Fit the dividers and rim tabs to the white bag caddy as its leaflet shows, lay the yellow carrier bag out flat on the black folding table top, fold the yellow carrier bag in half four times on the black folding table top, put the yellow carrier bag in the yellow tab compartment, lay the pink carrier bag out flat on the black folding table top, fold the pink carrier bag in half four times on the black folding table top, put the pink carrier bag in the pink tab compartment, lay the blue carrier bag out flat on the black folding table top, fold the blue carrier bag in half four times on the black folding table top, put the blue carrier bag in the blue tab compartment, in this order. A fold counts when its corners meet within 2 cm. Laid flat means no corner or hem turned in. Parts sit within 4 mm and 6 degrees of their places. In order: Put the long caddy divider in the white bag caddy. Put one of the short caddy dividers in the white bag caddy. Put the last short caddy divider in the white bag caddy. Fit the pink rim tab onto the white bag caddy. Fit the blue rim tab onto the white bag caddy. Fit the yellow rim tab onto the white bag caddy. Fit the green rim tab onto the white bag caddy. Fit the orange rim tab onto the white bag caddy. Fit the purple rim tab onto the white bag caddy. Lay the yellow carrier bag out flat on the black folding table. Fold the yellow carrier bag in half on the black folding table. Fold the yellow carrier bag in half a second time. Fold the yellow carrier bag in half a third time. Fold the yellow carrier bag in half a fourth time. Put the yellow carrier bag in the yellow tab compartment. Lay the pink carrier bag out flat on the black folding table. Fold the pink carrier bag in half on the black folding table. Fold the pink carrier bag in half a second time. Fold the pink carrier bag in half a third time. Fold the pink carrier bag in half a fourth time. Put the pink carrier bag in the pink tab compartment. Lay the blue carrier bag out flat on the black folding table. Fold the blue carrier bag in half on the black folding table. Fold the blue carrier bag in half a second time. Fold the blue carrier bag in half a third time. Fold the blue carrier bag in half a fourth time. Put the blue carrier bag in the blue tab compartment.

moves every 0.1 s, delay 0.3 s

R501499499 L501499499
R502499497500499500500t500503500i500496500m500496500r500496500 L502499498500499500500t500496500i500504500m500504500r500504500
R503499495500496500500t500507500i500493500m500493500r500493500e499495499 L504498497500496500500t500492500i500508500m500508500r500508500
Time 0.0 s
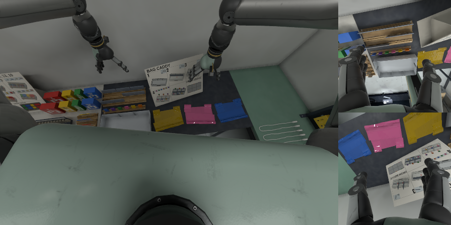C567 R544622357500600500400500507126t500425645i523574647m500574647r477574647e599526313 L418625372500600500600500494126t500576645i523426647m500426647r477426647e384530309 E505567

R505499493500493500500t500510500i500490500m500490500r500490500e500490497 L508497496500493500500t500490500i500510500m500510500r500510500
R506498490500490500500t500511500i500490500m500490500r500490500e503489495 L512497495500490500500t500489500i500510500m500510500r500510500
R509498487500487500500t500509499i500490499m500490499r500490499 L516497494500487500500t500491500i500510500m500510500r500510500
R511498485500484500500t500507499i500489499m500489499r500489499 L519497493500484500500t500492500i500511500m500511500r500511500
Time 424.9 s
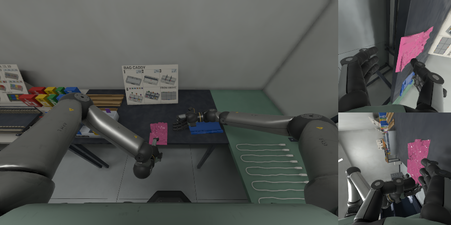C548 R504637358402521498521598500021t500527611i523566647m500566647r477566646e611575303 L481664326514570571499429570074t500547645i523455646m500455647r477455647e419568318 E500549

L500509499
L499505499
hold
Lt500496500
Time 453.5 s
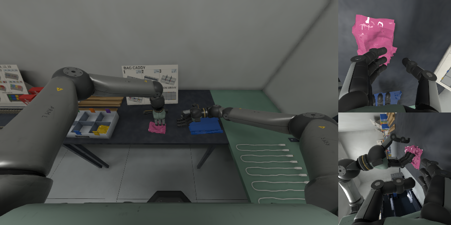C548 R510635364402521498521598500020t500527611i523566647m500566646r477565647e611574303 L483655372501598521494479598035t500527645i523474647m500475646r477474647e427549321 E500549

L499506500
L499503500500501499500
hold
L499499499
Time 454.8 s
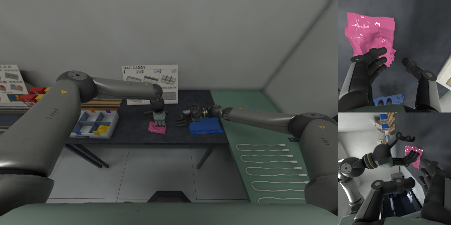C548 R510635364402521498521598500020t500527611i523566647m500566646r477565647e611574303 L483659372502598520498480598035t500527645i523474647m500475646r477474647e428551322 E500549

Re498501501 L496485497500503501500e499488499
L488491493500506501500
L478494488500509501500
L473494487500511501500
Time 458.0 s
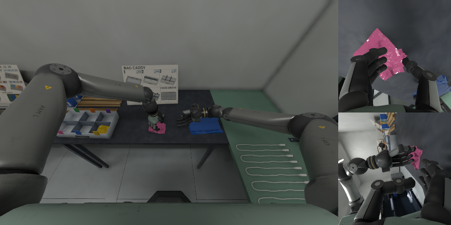C548 R510635364402521498521598500021t500527611i523566647m500566646r477565647e611574303 L480660366513598515568480571035t500527645i523475647m500475646r477475647e420545320 E500549

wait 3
L500500499
Lr500499500
L499501499
L499500498500499500500
L499500497500495500500
L498500496500491499500
L497500495500487499500
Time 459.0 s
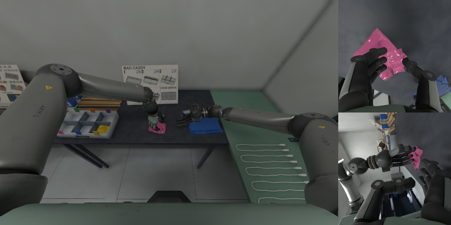C548 R510635364402521498521598501021t500527611i523566647m500566646r477565647e611574303 L480660366513598515568480571035t500527645i523475647m500475646r477475646e420546320 E500549

L497500494500483500500
L497500493500482500500
L497501494500483500500
L497501494500483500500i500499500
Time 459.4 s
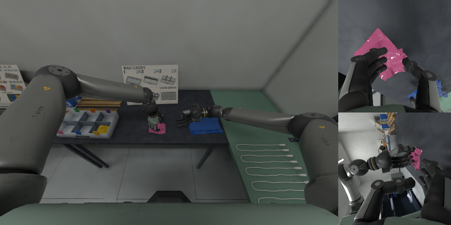C548 R510635364402521498521598500021t500527611i523566647m500566646r477565647e611574303 L480660365512598517558480579035t500527645i523475647m500475646r477475646e418546320 E500549

L497501494500482500500r500498501
L497501493500482500500i500498500
L496501493500482500500m500499501
L496501493500483500500
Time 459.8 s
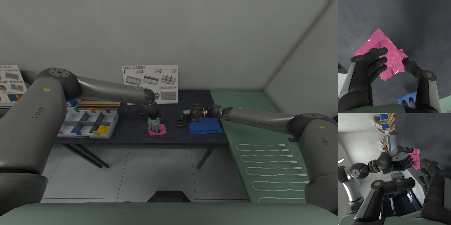C548 R510635364402521498521598501021t500527611i523566647m500566646r477565647e611574303 L478660362506598519532480593034t500527645i523476647m500475646r477475646e418548320 E500549

L496500493501482500500r500497501
L496501493501482500500i500498500
L496501493500482500500r500497501
L497501492500482500500i500499500m500498500
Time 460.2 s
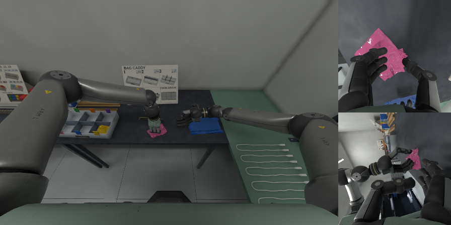C548 R510635364402521498521598501021t500527611i523566647m500566646r477565647e611574303 L477660360501598520506480598034t500527645i523475646m500475647r477475646e418550320 E500549

L497501493500482500500
L498501493500483500500
L499501492500483500500m500498501r500497501
L500501491500482500500i500500501m500498501
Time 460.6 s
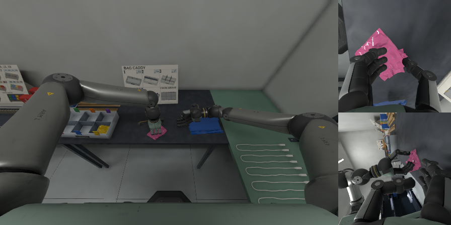C548 R510635364402521498521598500021t500527611i523566647m500566646r477565647e611574303 L476660358497598520482479596034t500527645i523474646m500476647r477475647e418552320 E500549

L501501491500483500500
L502501492500483500500
L502501492500482500500
L503501491500482500500m500497500
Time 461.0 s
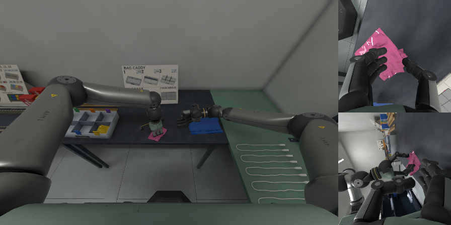C548 R510635364402521498521598501021t500527611i523566647m500566646r477565647e611574303 L476660354492598518454480587034t500527645i523474646m500475647r477475647e420555320 E500549

L503501492500484500500i500498500r500497500
L503501493500487500500
L502501495500491500500
hold
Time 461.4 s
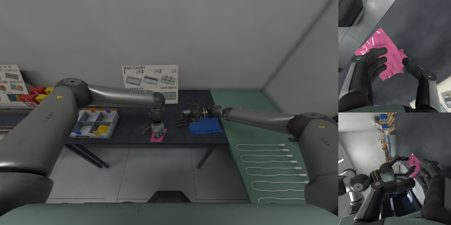C548 R510635364402521498521598500021t500527611i523566647m500566646r477565647e611574303 L477660351488598516433480572035t500527645i523475647m500475647r477475647e422557321 E500549

Lm500499501
hold
hold
Lr500499501
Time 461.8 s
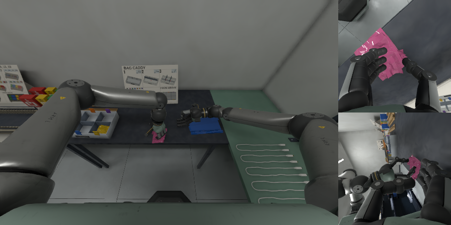C548 R510635364402521498521598501021t500527611i523566647m500566646r477565647e611574303 L477660350486598514425480564035t500527645i523475646m500474647r477473646e424558321 E500549

R498500497 L500495499t500504501i500494501m500494501r500495501e503494501
R496500494 L499485499t500508500i500489500m500490500r500490500e501487501
R494501492 L500481498501504500500t500511500i500489500m500489500r500489500e496486500
R494501491 L500485496503510499500t500512499i500490499m500490499r500490499e492489499
R494501491 L500490494505515499500t500513500i500490500m500490500r500491500e489490499
R493500492 L500492493505517499500t500511500i500491500m500491500r500491500
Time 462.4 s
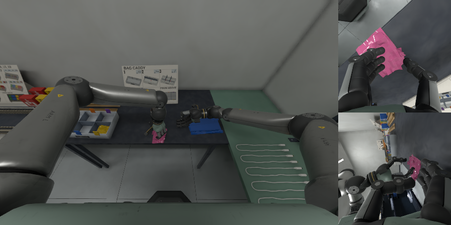C548 R509636363402521498521598500020t500527611i523566647m500566646r477565647e611574302 L477657350486598514426480564045t500531645i523468647m500468647r477468647e424556321 E500549

R494501492 L501493490505517499500t500508500r500494500
R494500492 L501493488505517498500
R494501491 L501494486505517498500
R494501491 L501495486506517499500
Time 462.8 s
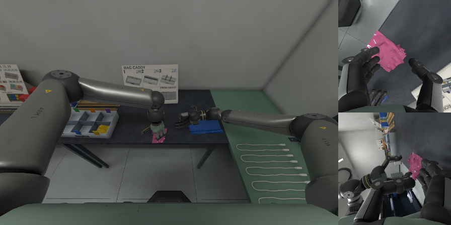C548 R507636360402521498521598501020t500527611i523566647m500566646r477565647e612574302 L478652347492597524442476578069t500544645i523457647m500457647r477457647e420550320 E500549

R494501491 L502495485506517499500
R494501492 L502496484505517498500
R494501492 L501497484505517498500
R493501492 L501498484505517499500
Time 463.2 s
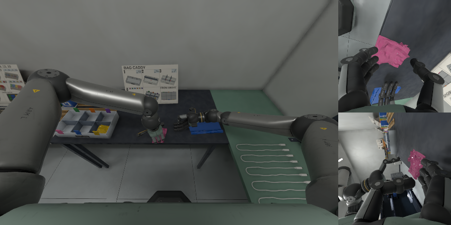C548 R505637356402521498521598500021t500527611i523566647m500566646r477565647e613575302 L479649342501595533464470588074t500546645i523455647m500455647r477455647e413548318 E500549

R494501492 L501499485506516499500
R494501491 L500499486506515499500e483503492
R495501493 L499502487508511500500e490506495
L499508487512505500500e502512501
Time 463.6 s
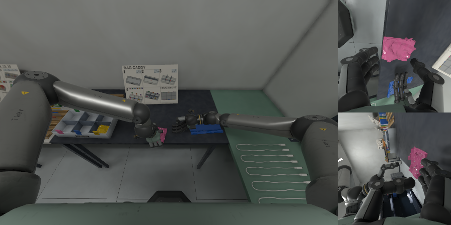C548 R503637353402521498521598500021t500527611i523566647m500566646r477565647e613575301 L480648336510592538484464592074t500547645i523455647m500455647r477455647e407549316 E500549

L500515487514500501500e515523506
L501519488515499501500e521528506
L501524488516499501500e522534505
L500527488516499501500e524538501
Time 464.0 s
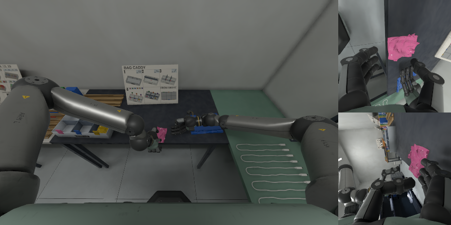C548 R501638351402521498521598501021t500527611i523566647m500566646r477565647e613575301 L480651330517585550498450586074t500547645i523455647m500455647r477455647e404551315 E500549

L500521489512499501500e520531501
L500509494e510513500
L500501498502500500500
hold
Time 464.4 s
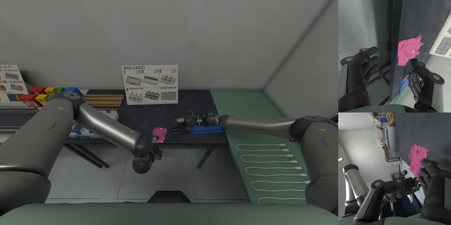C548 R501638351402521498521598500021t500527611i523566647m500566646r477565647e613576301 L481662326514572568499432573074t500547645i523455647m500455647r477455647e413567317 E500549

L500499499500500500500
L501500502
L502503509500499501500
L503506513
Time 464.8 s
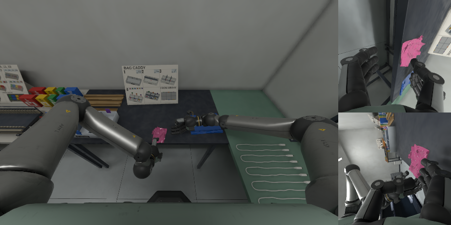C548 R501638351402521498521598500021t500527611i523566647m500566646r477565647e613576301 L481663325514570570499429571074t500547645i523455647m500455647r477455647e415571317 E500549

L503509512
L502509508
L500511502
L499510500
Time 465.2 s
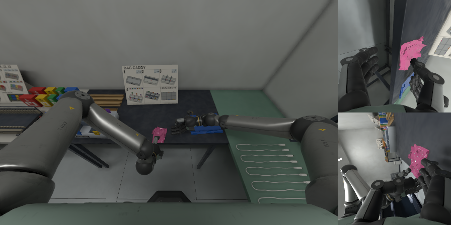C548 R501638351402521498521598500021t500527611i523566647m500566646r477565647e613576301 L482665330513570570499429571074t500547645i523455647m500455647r477455647e420567319 E500549

L499508499
L500506499
hold
hold
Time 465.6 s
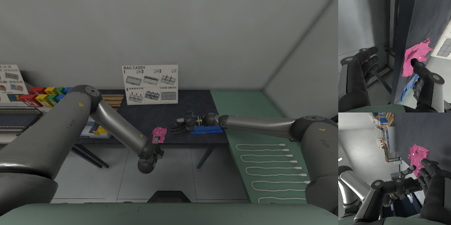C548 R501638351402521498521598500021t500527611i523566647m500566646r477565647e613576301 L482670332513570570499429571074t500547645i523455647m500455647r477455647e428563321 E500549

hold
L497501499t500497501
L495501498t500496501
L495501494
L496501489t500494501
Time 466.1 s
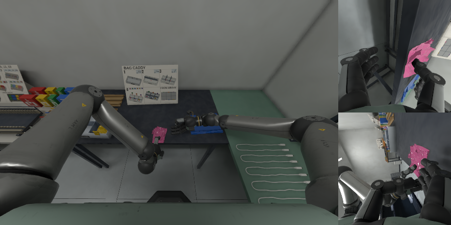C548 R501638351402521498521598501021t500527611i523566647m500566646r477565647e613576301 L482671332513570571499429570077t500549644i523455647m500455647r477455647e429563321 E500549

L498501486
L499501487t500492501
L499501491t500492500
Lt500491500
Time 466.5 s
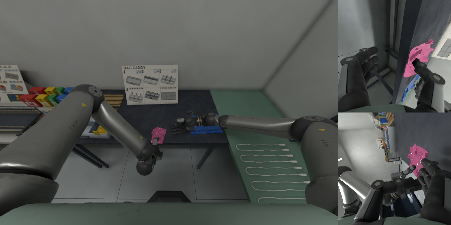C548 R501638351402520498520598500021t500527611i523566647m500566646r477565647e613576301 L480671330513570571499429570079t500551645i523455647m500455647r477455647e429563321 E500549

Lt500490500
hold
Lt500490500
R494501499 L500498500t500496500i500503500m500502500r500503500
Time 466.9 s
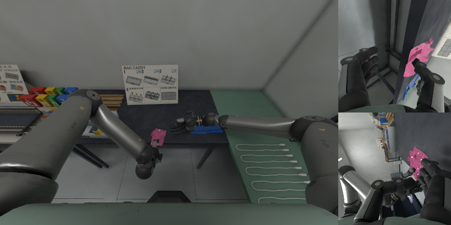C548 R501638351402521498521598501021t500527611i523566647m500566646r477565647e613576301 L480671327513569571499429570078t500550645i523455647m500455647r477455647e426567320 E500549

R480504500 L502489507t500498500i500506500m500505500r500506500
R470506502 L502484515i500509500m500509500r500509500
R469507502 L501487520t500501500i500511500m500511500r500511500
R478507501 L500492516i500512500m500512500r500512500
R487507499 L501494506t500501500i500512500m500512500r500512500
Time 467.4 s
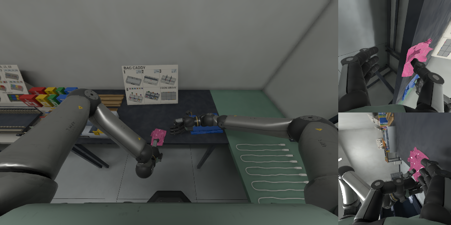C548 R497639351402520498520598500021t500527611i523566647m500566646r477565647e610577303 L480669328513570570499429571073t500547645i523457647m500456647r477457647e424566320 E500549

R493507499 L501495497i500512500m500512500r500512500
R497507499 L500495494i500512500m500512500r500512500
R498507499 L499495495i500512500m500512500r500512500e498501500
R498508499 L499495495t500497499i500501499m500501499r500501499
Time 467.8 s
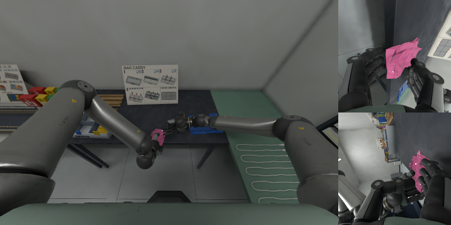C548 R487643352402520498520598500020t500527611i523566647m500566646r477565647e604581306 L481665335513570570499429571061t500548645i523470647m500469647r477469647e424559321 E500549

R499507499 L500496496t500493500i500500499m500500499r500499499
L500499496t500490500i500501499m500501499r500500499
R500502499500500499500 L500500496t500491499m500503499
Lt500499500i500500501m500500501r500499500
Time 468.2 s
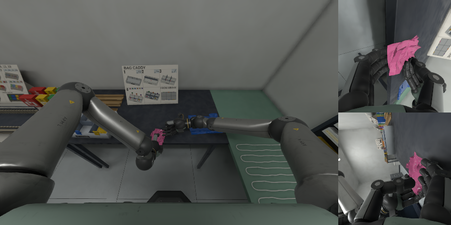C548 R486646352402520498520598500020t500527611i523566647m500565646r477565647e602583306 L481664333513570570499429571049t500547645i523480647m500481647r477482647e422561320 E500549

L500499498t500499500i500502501m500502501r500502501
Ri500503500 Lt500497500i500504500m500504500r500503500
Ri500504499 Lt500492501i500505500m500505500
Ri500506499 Lt500489500r500504500
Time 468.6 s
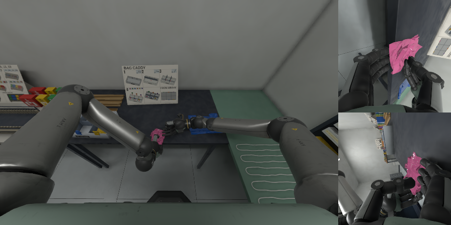C548 R486647352402521498521598501018t500527611i523564647m500563647r477563647e601584306 L481664332513570570499429571040t500539645i523481646m500481646r477481646e421562320 E500549

Ri500507498 Lt500488500i500502500
Ri500509497 Lt500495500i500503500m500502500
Ri500510497 Lt500497502i500503500m500503500r500502501
Ri500511496 Lt500497501i500503500m500503500r500502500
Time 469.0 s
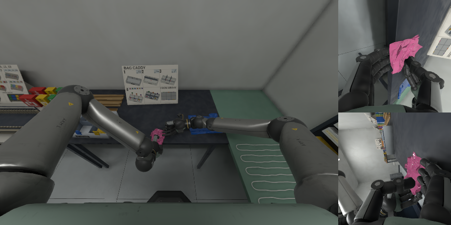C548 R486647352402521498521598501018t500527611i523564647m500563647r477563647e601584307 L481664332513570570499429571032t500534645i523484647m500485647r477483646e421563320 E500549

Ri500512496 Lm500504500r500502501
Ri500512495 Lt500495500m500504499r500503500
Lt500495500i500501500m500504499r500503500
Lt500495500m500504499r500504499
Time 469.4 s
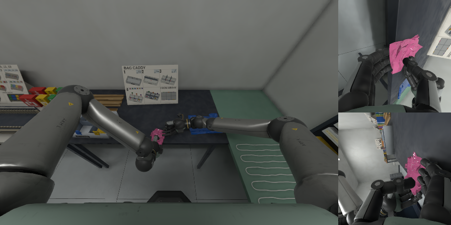C548 R486647352402521498521598501019t500527611i523565647m500564647r477564647e601583307 L481664332513570570499429571023t500528646i523487647m500487647r477486647e421563320 E500549

Lt500495500
Ri500510497 Lt500494499i500502499m500503499
Ri500508498 Lt500494500m500504499
Ri500506499 Lt500494499i500501500m500505498
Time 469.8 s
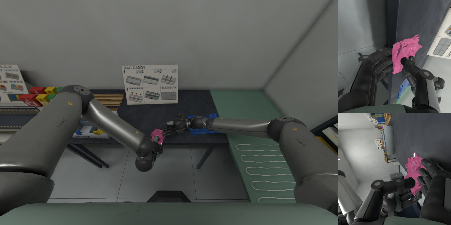C548 R486647352402521498521598501019t500527611i523566646m500564647r477564647e601584307 L481664332513570570499429571013t500522646i523488647m500492646r477489647e421563320 E500549

Ri500505500 Lt500494499
Ri500504500 Lt500494499m500505498
Lt500494499m500505498
Ri500505499 Lt500494499
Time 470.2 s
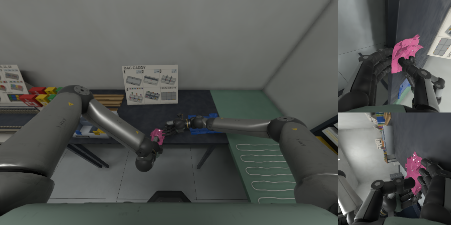C548 R486647352402521498521598501019t500527611i523565646m500564647r477564647e601584307 L481664332513570570499429571007t500517646i523489646m500492646r477490646e421563320 E500549

Ri500506498 Lt500495499
Ri500507497
Ri500508496 Li500500499
Ri500509496
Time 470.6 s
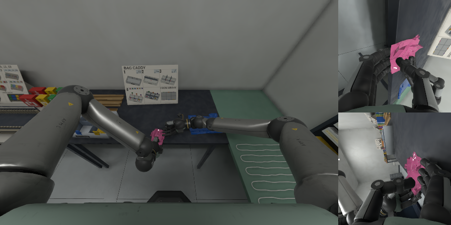C548 R486647352402521498521598501019t500527611i523565647m500564647r477564647e601584307 L481664332513570570499429571001t500512645i523489647m500492646r477490646e421563320 E500549

Ri500510496 Lm500502499
Lm500503499
Ri500510497 Li500500501m500505498
Ri500508499
R501502499i500506500 L500497500498500500500
R501501499i500504500 L500493502493500500500
R500500499i500506499 L500489504490501500500e480482497
Ri500506498 L500488505489501500500i500501499e476485495
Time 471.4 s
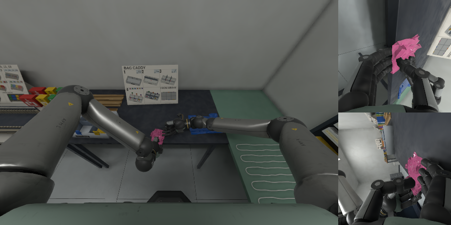C548 R486647352402521498521598501019t500527611i523565646m500564647r477564647e601584307 L481663332513570570499429571001t500510645i523488647m500492646r477490646e421563320 E500549

L500488506489500500500m500505498e483485496
Ri500506497 L501490506488501500500e488481496
L501491507487501500500e489481496
Ri500505497 L501491507485501500500
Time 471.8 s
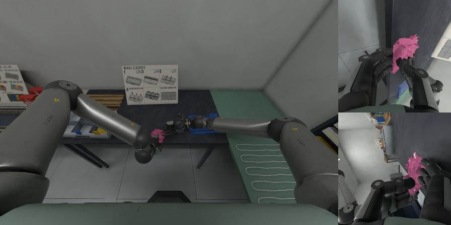C548 R486646352402521498521598501019t500527611i523566647m500564647r477564647e601583307 L481660333513579560499440580000t500510645i523486648m500492646r477490646e414557319 E500549

L500491507483502501500
L500491509483502501500
Ri500505499 L501493509483502500500
Ri500503500 L501495508483502500500
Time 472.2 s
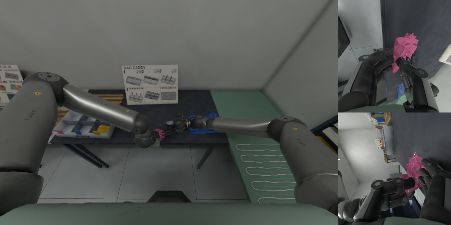C548 R486646352402521498521598501020t500527611i523566646m500565647r477564647e601583306 L481657336514589543500457590000t500510645i523489646m500492646r477490646e409549317 E500549

Ri500500502 L501495509484502501500
Ri500498502 L501496509485502501500
Ri500498502 L501498509486502501500
Ri500499501 L500498509486502501500
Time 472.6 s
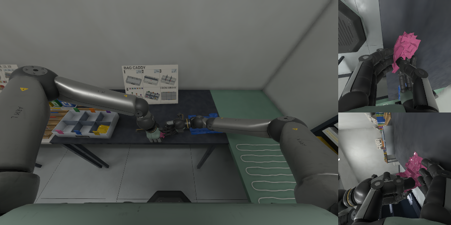C548 R486646352402521498521598501020t500527611i523566646m500565647r477564647e601583306 L481654339514597518503481598000t500510645i523489646m500492646r477490646e408545316 E500549

Ri500501500 L501498509486502501500
Ri500501499 L501499509486501501500
L501501509487501501500
L501502508489502501500
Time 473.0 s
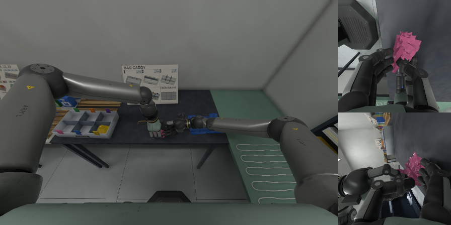C548 R486646352402521498521598501019t500527611i523565648m500564647r477563647e601583306 L482653343513599496506504600000t500510645i523489646m500492646r477490646e413545318 E500549

L501503508490502502500
L501504508490502502500
L501504507491502501500
L500505506492501501500
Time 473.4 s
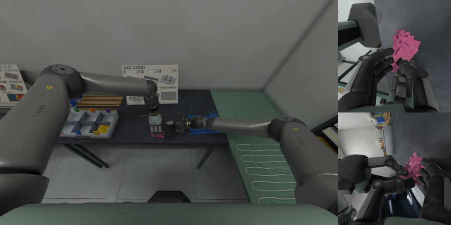C548 R486646352402521498521598501019t500527611i523565647m500564647r477563647e601583306 L482653347512596476509523597000t500510645i523489646m500492646r477490646e423547321 E500549

L500505506494501501500
L500505505495501501500
Ri500501499 L499506504495501501500
L500507504496501501500
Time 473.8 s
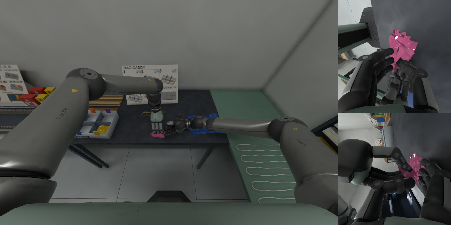C548 R486646352402521498521598501019t500527611i523565647m500564647r477563647e601583306 L482655350510593464511535593000t500510645i523489646m500492646r477490646e437550323 E500549

L501505504497502500500
L500502502499501500500
R500500498
hold
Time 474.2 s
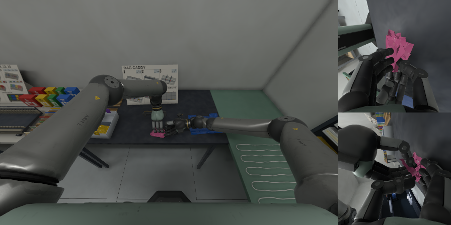C548 R486646352402521498521598501019t500527611i523565647m500564647r477563647e601583306 L483658353508589455511544589000t500510645i523489646m500492646r477490646e450556322 E500549

hold
Ri500501500 L499499498
Ri500501501 Lt500502500m500497500r500499500
Ri500502501 L499500500501500499500t500507500i500497500m500493500r500495500
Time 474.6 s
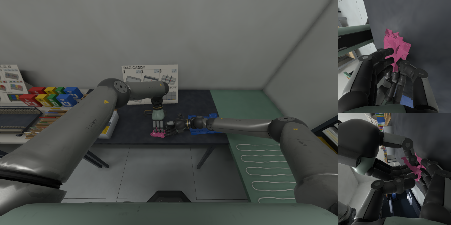C548 R486646352402521498521598501019t500527611i523565646m500564647r477563647e601583306 L483659354507588454512545588000t500510645i523489646m500492646r477490646e453557322 E500549

L500500503503499497500t500512500i500494501m500488501r500491500
Ri500503499 L500500504505499496500t500512500i500490500m500488500r500489500
L499500505505499497500t500512500i500489500m500489500r500489500
Ri500504497 L499500505506499496500t500509500i500490500m500492500r500491500
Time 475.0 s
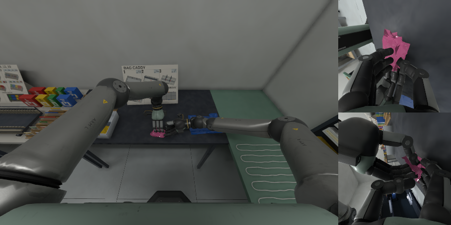C548 R486646352402521498521598501019t500527611i523565648m500564647r477563647e601583306 L483659354508589455513544589007t500513645i523488646m500488646r477488647e453557322 E500549

Ri500505497 L500499505508499495500i500494500
Ri500505496 L498499505510499495500t500505500
Ri500505497 L499499505511499494500t500504500r500499500
Ri500505498 L499498504512498493500t500502500
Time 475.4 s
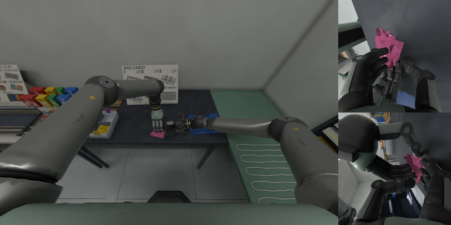C548 R486646352402521498521598501019t500527611i523565647m500564647r477564647e602583306 L484659357513591462513537592028t500523644i523478646m500477646r477477647e444556322 E500549

Ri500504500 L499498503512499493500t500500501
Ri500499502 L499498501511499494500t500499500
Ri500495504 L499499500510499495500
Ri500494504 L499499499510500495500
